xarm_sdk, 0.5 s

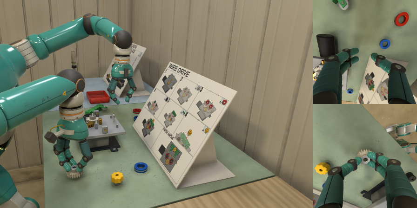R 459 -157 36, -1 0 -100, -95 30 0, 12, tips 0 -16 145, 12 14 147, -12 13 147. L 495 228 108, -1 -1 -100, 79 61 -1, 28, tips 0 23 146, 12 -22 147, -12 -22 147. Base. Camera 740 -747 444, -10 94 -33, 99 12 4
right.set_servo_cartesian([459.1, -157.1, 35.8, 179.8, -0.3, -107.7])
right.set_gripper_position(81)
right.move_thumb(0.0, -15.6, 145.3)
right.move_index(11.5, 13.7, 146.7)
right.move_middle(-11.5, 13.4, 146.6)
left.set_servo_cartesian([495.0, 228.3, 108.1, -179.3, 0.0, 127.4])
left.set_gripper_position(187)
left.move_thumb(0.0, 23.0, 145.6)
left.move_index(11.5, -21.8, 146.7)
left.move_middle(-11.5, -21.8, 146.7)
base.move(0.0, 0.0, 0.0)

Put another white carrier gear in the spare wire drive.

right.set_servo_cartesian([461.4, -87.7, 104.0, 179.5, -0.6, -93.6])
right.set_gripper_position(3)
right.move_thumb(0.0, -5.1, 141.0)
right.move_index(11.5, 5.1, 143.1)
right.move_middle(-11.5, 5.3, 143.1)
left.set_servo_cartesian([540.9, 347.7, 77.5, -179.7, -0.5, 127.4])
left.set_gripper_position(188)
left.move_thumb(0.0, 23.2, 145.6)
left.move_index(11.5, -21.5, 146.7)
left.move_middle(-11.5, -22.0, 146.6)
base.move(0.0, -0.2, 0.0)
